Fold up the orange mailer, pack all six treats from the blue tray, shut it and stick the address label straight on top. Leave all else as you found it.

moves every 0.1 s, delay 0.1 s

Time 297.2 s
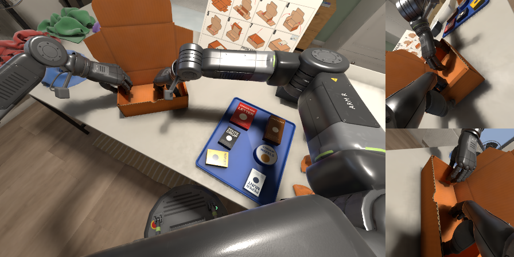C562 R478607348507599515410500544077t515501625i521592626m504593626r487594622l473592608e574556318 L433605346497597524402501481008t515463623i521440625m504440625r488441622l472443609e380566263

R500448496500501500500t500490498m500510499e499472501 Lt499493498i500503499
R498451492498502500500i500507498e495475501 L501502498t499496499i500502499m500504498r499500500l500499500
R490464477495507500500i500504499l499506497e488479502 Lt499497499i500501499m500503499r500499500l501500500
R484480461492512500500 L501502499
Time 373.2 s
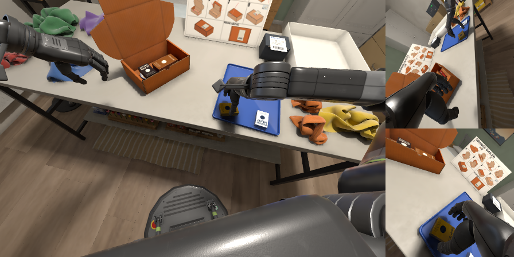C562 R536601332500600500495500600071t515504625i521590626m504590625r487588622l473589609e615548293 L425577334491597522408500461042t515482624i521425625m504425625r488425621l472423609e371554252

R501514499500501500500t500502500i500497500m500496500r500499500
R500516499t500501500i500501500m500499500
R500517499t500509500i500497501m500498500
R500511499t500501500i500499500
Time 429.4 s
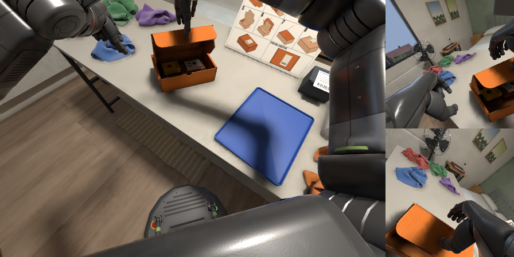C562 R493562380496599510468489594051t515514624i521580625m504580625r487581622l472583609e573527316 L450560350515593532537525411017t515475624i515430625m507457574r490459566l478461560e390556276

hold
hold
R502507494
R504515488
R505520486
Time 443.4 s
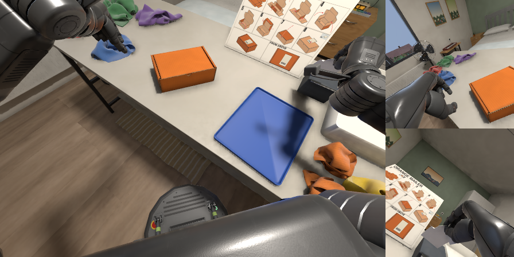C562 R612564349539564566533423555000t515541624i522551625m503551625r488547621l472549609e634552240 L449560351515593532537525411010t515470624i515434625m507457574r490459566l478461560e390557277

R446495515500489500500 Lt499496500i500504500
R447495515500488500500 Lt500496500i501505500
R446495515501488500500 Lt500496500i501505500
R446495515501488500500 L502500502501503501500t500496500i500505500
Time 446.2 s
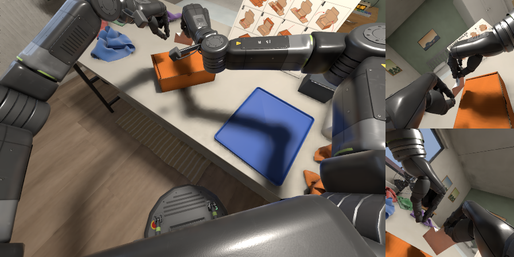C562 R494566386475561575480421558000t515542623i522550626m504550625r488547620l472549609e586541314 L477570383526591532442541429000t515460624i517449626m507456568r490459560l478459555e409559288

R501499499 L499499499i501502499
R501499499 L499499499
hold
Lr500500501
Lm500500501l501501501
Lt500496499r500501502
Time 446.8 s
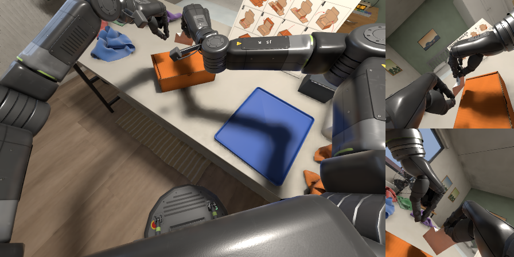C562 R494566386475561575480421558000t515542623i522550626m504550625r488547620l472549609e587542314 L477570383526591532443541429000t515461624i518450625m507457569r490459561l479460555e409559288

Lm500500501l500501501
Li500499500m500500501l500500501
Li500499500m500500501
Lm500500501
Lr500500501
Lt500496498m500500501
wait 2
Lt500495498i500500499m500500499r500500499
R499500499 Lm500500498l500500499
R499507499 Lr500499498
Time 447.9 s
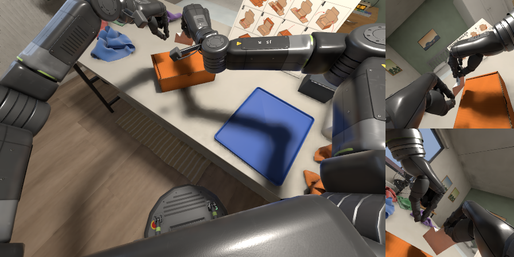C562 R494566386475561575480421558000t515542623i522550626m504550625r488547620l472549609e587542314 L477570383526591532443541429000t514462624i518451625m507457570r490460563l479460556e409559288

R500516498502500501500
R501520496 Li500499500m500500499
R502518494502500501500
R501510494 Ll501500499
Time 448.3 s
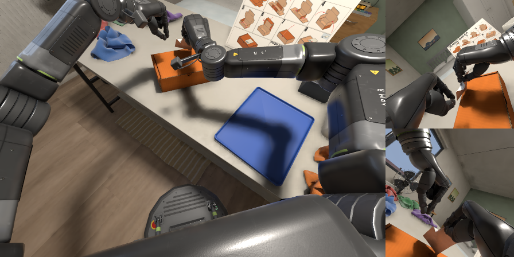C562 R494572385474560576481420557000t515542624i522550626m504550625r488547620l472549609e586546314 L477570383526591532443541429000t514462624i518451625m507457569r490459561l478460556e409559288

Rt506512496i498488495r500501500
Lt500496499
hold
L499499499
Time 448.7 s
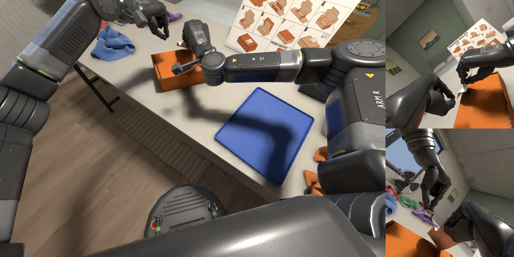C562 R495574384474559576481419556000t515541624i520550626m504549625r488548620l472549609e587548314 L477570383526591532442541429000t514462624i518451625m507457568r490459561l479460555e409559288

R501501497501500500500e500499500 L501501500
R503505494502499501500e503502499 L505505503
R504508491503497501500 L509508506i500498500
R505510491502497501500 L510510507500500501500t500496498
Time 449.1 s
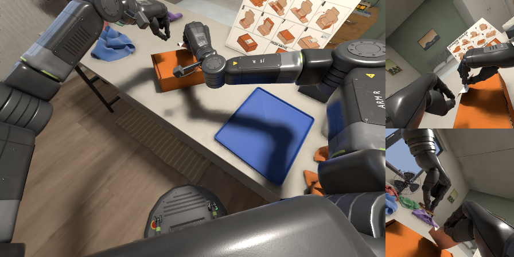C562 R496576383473558577481418554000t515541624i520550626m504549625r488548620l472549609e588548314 L478571384526591532443541429000t514462624i518451625m507457568r490459561l479460555e410559289

R505509491502497501500 L511509507
R504509490502497500500 L510509506500500500500
R504510490502497500500m500498499 L510509506
R504511492501497500500 L509509506
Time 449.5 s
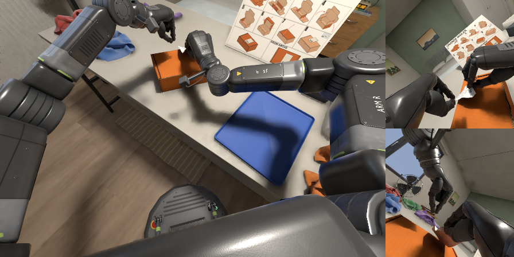C562 R497580379469555578479417551000t515541624i520550626m504549625r488548620l472549609e591551312 L482576387526591531442540429000t514462623i518451625m507457568r490459561l479460555e415560291

R504511493500497500500 L510510507
R503511493500497500500 L510510507
R502511493499497500500 L507507505
R502512494498499499500e502501499 L503503501
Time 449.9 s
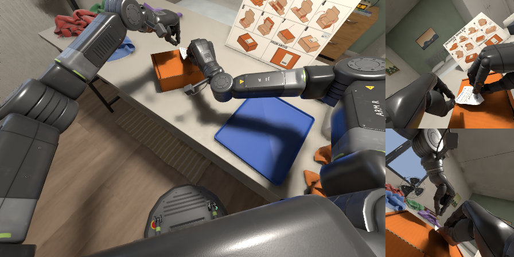C562 R499585377466555576478416550000t515541624i520550626m504549625r488548620l472549609e594555310 L486580391526591531442540429000t514462623i518451625m507457568r490459561l479460555e421561292

R501509495497500499500 L500499499
hold
hold
hold
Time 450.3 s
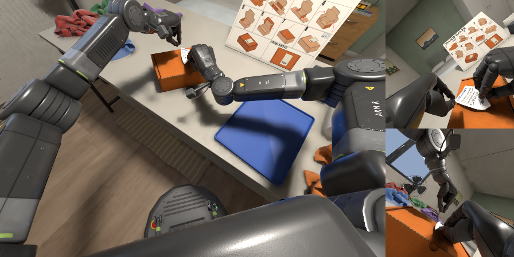C562 R499588375466557575477418552000t515542624i520551626m504549625r488548620l472549609e594555309 L487581391526591531442541429000t514462623i518451625m507457568r490459561l479460555e422562293

hold
hold
hold
hold
Rt505511496m500499500
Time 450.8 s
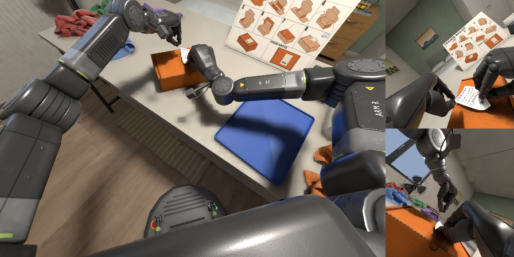C562 R499588375466557574477418552000t515542624i520551626m504549625r488548620l472549609e594555309 L487581391526591531442541429000t514462623i518451625m507457568r490459561l479460555e422562293

hold
hold
R500499499500497499500
R500499499500495499500
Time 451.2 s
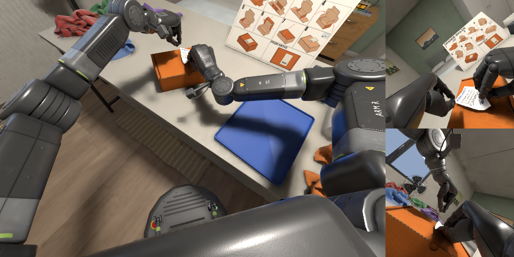C562 R499588375466557574477418552000t515541624i520551626m504550625r488548620l472549609e594555309 L487581391526591531442541429000t514462623i518451625m507457568r490459561l479460555e422562293

R501499500500494500500
R501499500500494500500
R501499500500494500500
R500498499500494500500
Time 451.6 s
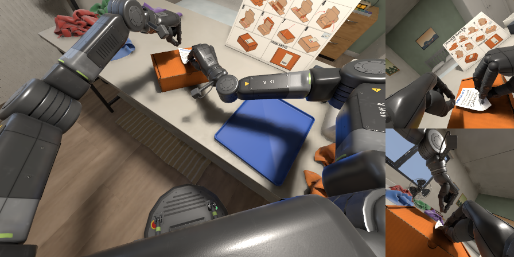C562 R500588376460558571472418550000t515541624i520551626m504550625r488548620l472549609e597555308 L487581391526591531442541429000t514462623i518451625m507457568r490459561l479460555e422562293

R500498499500495500500
R501499499501495500500
R501499499500494500500
R501499499500494500500
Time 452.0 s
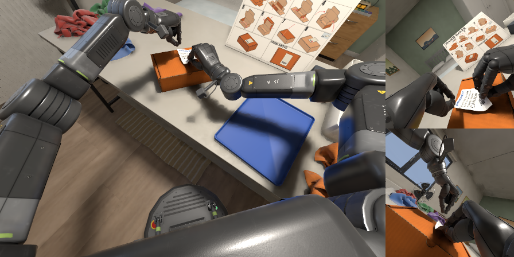C562 R500588376454557568468418548000t515541624i520551626m504550625r488548620l472549609e599555306 L487581391526591531442541429000t514462623i518451625m507457568r490459561l479460555e422562293

R500498499500494500500
R500499499500495500500
R500499499500497500500
hold
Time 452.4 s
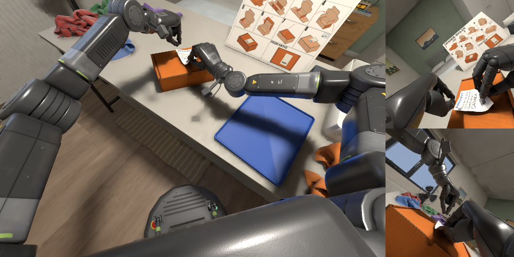C562 R500588376450557565465418545000t515541624i520551626m504550625r488548620l472549609e601555305 L487581391526591531442541429000t514462623i518451625m507457568r490459561l479460555e422562293

hold
hold
Rt504511496
R499498498
hold
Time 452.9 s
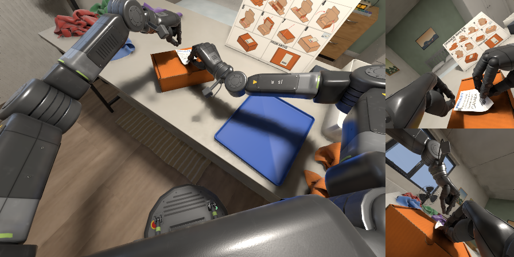C562 R500588376449557564465418545000t515541624i520551626m504550625r488548620l472549609e602555304 L487581391526591531442541429000t514462623i518451625m507457568r490459561l479460555e422562293

hold
hold
L504504503
R499499498500502500500e497497502 L509511507i501498500
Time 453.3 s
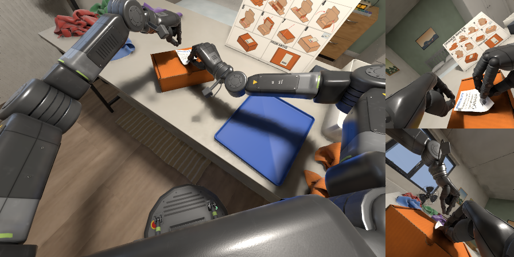C562 R500588375449557564465418545000t515541624i520550626m504550625r488548620l472549609e602555304 L487581391526591532442541429000t514462623i518451625m507457568r490459561l479460555e422562293

L513515509
R498499498500502500500 L512515508
L508514505i500498500
L504513503
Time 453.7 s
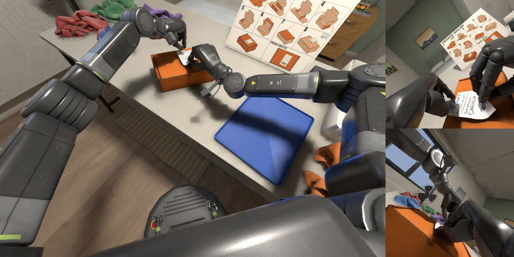C562 R500589375451557565466418546000t515541624i520551626m504550625r488548620l472549609e601555305 L492588395526591531442540429000t514462623i519451625m507457568r490459561l479460555e430563294

L501511501
L500510499i500498500
L499506498i500498500
Lt500494498i500502499
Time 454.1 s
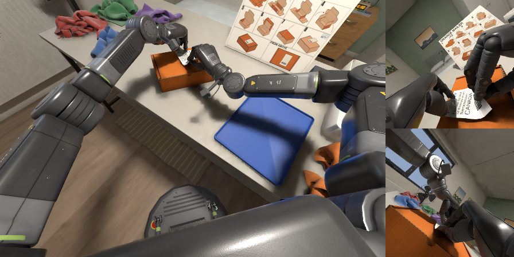C562 R500589375451557565466418546000t515541624i520550626m504550626r488548620l472549609e601555305 L493592396526591532442541429000t514461623i519450625m507457568r490459561l479460555e433565294

Lt501486494i502510494r500500499
Rt503511496m500497499 Lt502480491i503517490m500499498r500499498l500499499
Lt501484493i500514492m500500497r500500497l500499498
R499498499501501500500 Lt501496498i499503498m500500497r499499497
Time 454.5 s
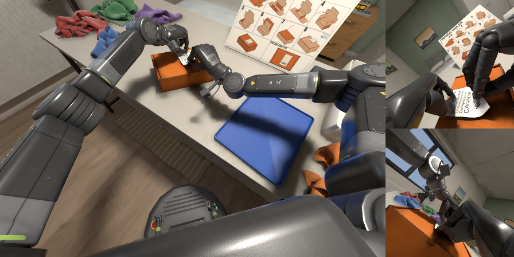C562 R500589375451557565466418546000t515541624i520550626m504550626r488548620l472549609e601555305 L493593396526591531442541429000t512456621i518450624m507456567r490458560l479460554e433565294

R498499498501502500500 Lt503504501i502497501m500500497l500499498
R497499498500503499500 Lt503511502i502493502m500500509r500502508l500502507
R496500497500504499500 Lt501511502i500494502
R496500497500504500500t503512496 Lt501510502i499498501r500501507
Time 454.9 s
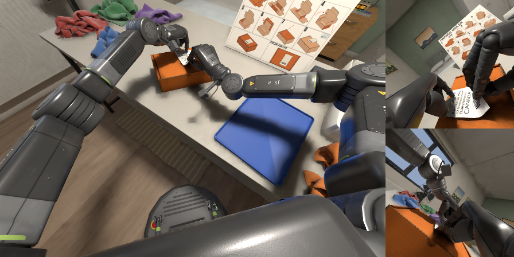C562 R499589375453557567467418547000t515541624i520550626m504550626r488548620l472549609e600555306 L493593396526591532442541429000t513460621i519445626m507457570r490460562l479461556e433565294

R496501497500503500500t503512495i500488495m501497498 Lt500508502i499502500
R497500499500502500500t503514494i500486494 Lt501507503
R497500499t503517493m501495497 Lt501510503
Ri496489495 Lt502500500i501509496m500500498r500500499l501500499
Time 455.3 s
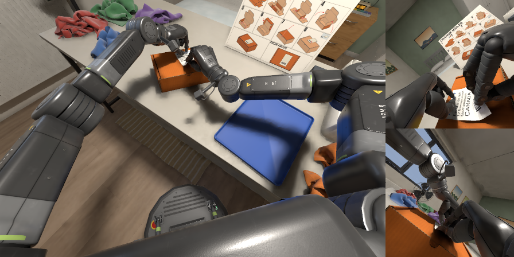C562 R499589375456557569469418548000t515541624i523549625m504551626r488549621l472549609e598555307 L493592396526591532442541429000t514464622i518445626m507456575r490460566l478461560e433565294

Rt503518493i493492496m500493497r500499499 Lt502491497i502517493m500500497r500500497l501500497
Ri495490496 Lt503485494i503521489m500500497
Rt506516494i498485494 Lt502487495i502516492m500500497r500500497l501500497
Rr500501500 Lt501497499i500506497m500500497r500500497l501499497
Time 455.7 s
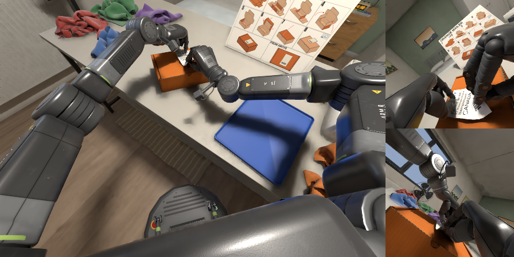C562 R498589375456557569469418548000t513543623i522549625m503551626r488548620l472549609e598555307 L493592396526591532442541429000t514461621i518453623m507456572r490460563l479461557e433565294

Ri497487494 Lt501506502i500497501m500500497
Rt505517493i495490496 Lt501507502i500496502m500500497r500500497l500500498
Lt501507502m500500497r500499498l500499498
Rt509518493i500487495 Lt502498499i502507497l500499499
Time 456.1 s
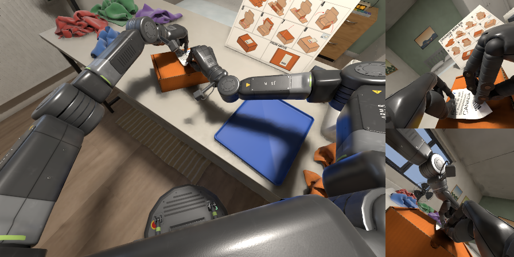C562 R498589375456557569469418548000t512542624i520548625m503550626r488549620l472549609e598555307 L493592396526591532442541429000t514462621i518449625m507456568r490460560l479461554e433565294

Lt502489496i503517491l500499499
Lt502487496i503517491m500499498r500499498l500499499
Lt502491497i502512494m500500497l500499498
Ri496489495 Lt502500500i502503499m500500497r500499497
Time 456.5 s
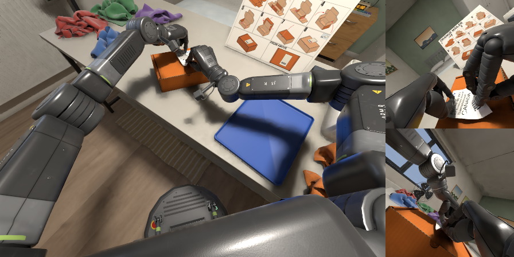C562 R498589375456557569469418548000t514542624i523547625m503550626r488549620l472549609e598555307 L493592396526591532442541429000t513461621i517453623m507455565r490459558l479459553e433565294

Lt501508502i501496502m500500497l500499498
Li501496502m500499500r499499499l501500500
Li500497501m500500503r500500502l500501502
Lt501498499i501508496m500501504r500500503
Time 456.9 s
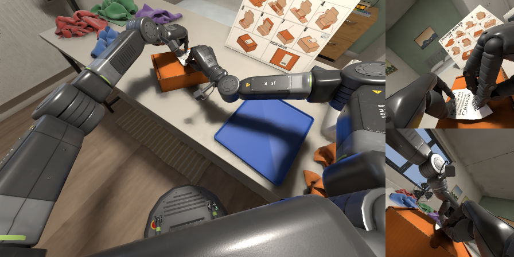C562 R498589375456557569469418548000t515542624i524547624m503550626r488549620l472549609e598555307 L493592396526591532442541429000t514462621i518449625m507455562r490458556l478458551e433565294

Lt502490496i503517491m500500502r500500502
Lt503488496i503517491m500500499r500499499l500500499
Lt502491497i503512494m500500497r500499497l500499498
Rt508518493m501493496 Lt502500500i502503499m500500497
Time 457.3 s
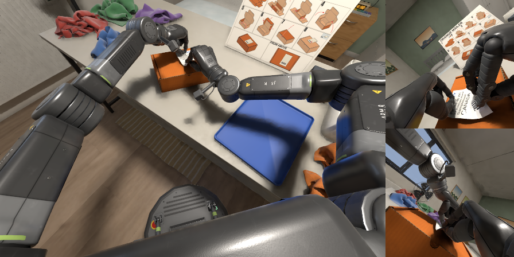C562 R498589375456557569469418548000t515542624i524547624m503550626r488549620l472549609e598555307 L493592396526591532442541429000t514461620i517453623m507456565r490458558l478459552e433565294

Lt501508502i501495502m500500497r500499498l500499498
Lm500499500r499500500l501500500
Lm500500503r500501502l501501502
Lt501498500i501508497m500500504r500501503l501501503
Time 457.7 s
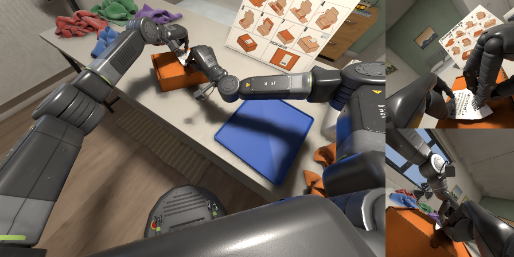C562 R498589375456557569469418548000t515542624i524547624m504550626r488549620l472549609e598555307 L493592396526591532442541429000t515463620i518448625m507455563r490457556l478458551e433565294

Rt508518492i495488494 Lt502489497i503517492
Lt502487496i502518491m500500499r500500499l500499500
Lt501493498i503511495m500500497r500499497l500499498
Lt501502501i502502500
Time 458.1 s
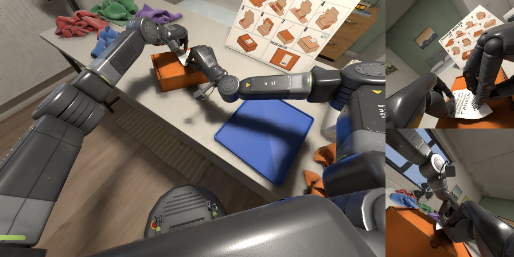C562 R498589375456557569469418548000t514542624i522547625m504550625r488549620l472549609e598555307 L493592396526591532442541429000t514461620i517452623m507456566r490458558l478459553e433565294

Rt511519492i498488495m501493496 Lt500508502i498496501m500499498l500499498
Lm500500501r500500501l501500500
Rt510518493i497489495 Lt501500500i499506497m500500503r500501503l501501502
Rt504509497i496495498m500497498 Lt502490497i503516493r500501502
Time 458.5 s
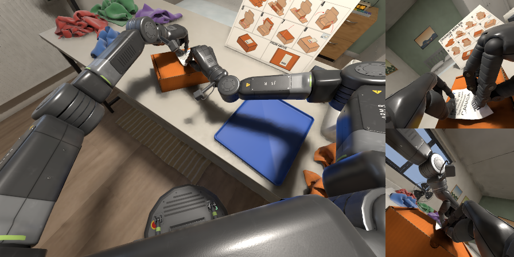C562 R498589375456557569469418548000t516541624i525546624m504550625r488549620l472549609e598555307 L493592396526591532442541429000t515462620i518449624m507455563r490457556l478458551e433565294

Rt498500500i497500500m499500500 Lt502488496i503517492m499500500r499500500l500500501
Rt498499500i498501500m500501500r500501500l500501500 Lt501493497i503511495m500500497r499499498l500499498
Rt500498500i499501500m500502500r500502500l500502500 Lt501502501i502502500
Rt501498500i500502501m500502500r500503500l500503500 Lt500508502i499496502m500499498r500499498l500499498
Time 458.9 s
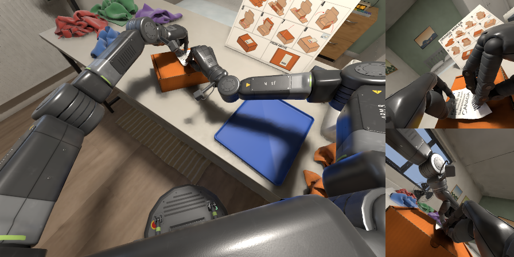C562 R498589375456557569469418548000t513539624i522548625m503551626r488550620l472550609e598555307 L493593396526591531442541429000t515461620i521453623m506455563r490457557l478458552e433565294

Rt501497500i500505502m500503500r500504500l500504500 Lm500500501r500500501l500501501
Rt502491500i501515501m500510500r500509501l500512500 Lm500501503r500501502l501501502
Rt502488500i500515500r500509501 Lt501495499i501508496m500501504r500501503l501502503
Rt502489500i499512501r499507501l500507500 Lt502486496i503517492m500500502l501501501
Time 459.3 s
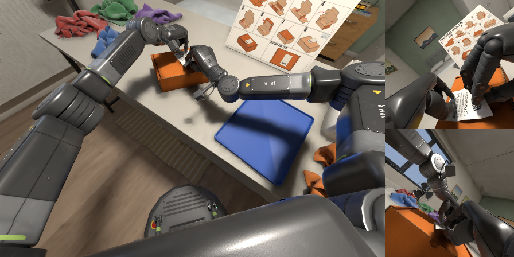C562 R498589375456557569469418548009t514533624i522556626m503558625r488557621l472558609e598555307 L493593396526591531442541429000t515465621i518449625m506456565r490458558l478459552e433565294

Rt502492500i499504500l500504500 Lt502484495i503517491m500499499r500500499l500500499
Lt501491497i502510495m500500497r500499497l500499498
Ri499498499r500501500 Lt501500500i501502499m500500497l500499498
R500498499t501500500 Lt500506502i500496502m500499497r500499498l500499498
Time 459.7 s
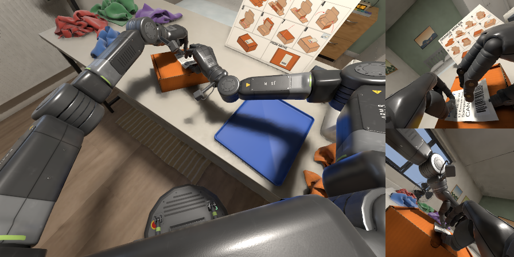C562 R498589375456557569469418548024t516524624i521563626m503562626r487562621l472564609e598555307 L493593396526591531442541429000t514462621i518453623m506455564r490457557l478459552e433565294

Rt500501500 Li500496502m500500501r500500501l500500501
R501499497t499502500 Lt500505501m500501503r500501502l501501502
R502499493t499503500 Lt501495498i501508496m500501504r500501503l501501503
R503499490t499503500 Lt502486495i503517491m500500502
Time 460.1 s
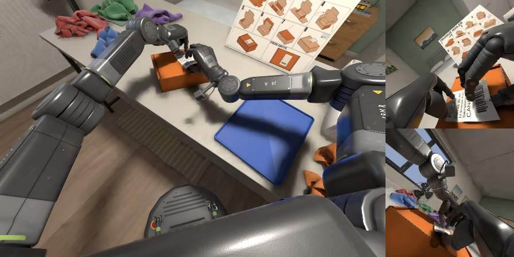C562 R499589374456557569469418548022t516525624i521562626m503562626r487563621l472564609e598555307 L493592396526591532442541429000t515465622i518449625m506456565r490458558l478459552e433565294

R504498488t500503500 Lt502484495i503518491m500499499r500500499l500499499
R506497487e508497495 Lt501490497i502510495m500500497r500499497
R507495485e509495494 Lt501500500i501502500m500500497l500499498
R505494487t500501500 Lt500506501i500496501m500499497r500499498l500499498
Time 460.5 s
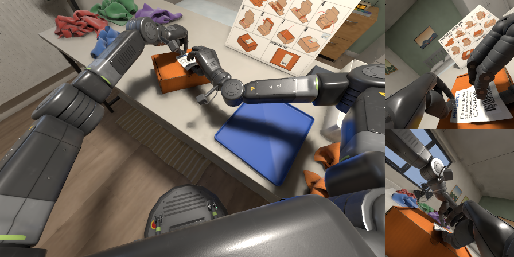C562 R501589370456557569469418548019t515528624i521562626m503562626r487563621l472564609e601555305 L493593396526591531442541429000t515462621i517452623m506455564r490458557l478458552e433565294

R502496493 Lt500506501i500497501m500500501r500500501l501500500
Lm500501503r500501502l501501502
R500499499 Lt501495499i502508497m500501504r500501503l501502503
Lt501486495i503517492m500500502l500501502
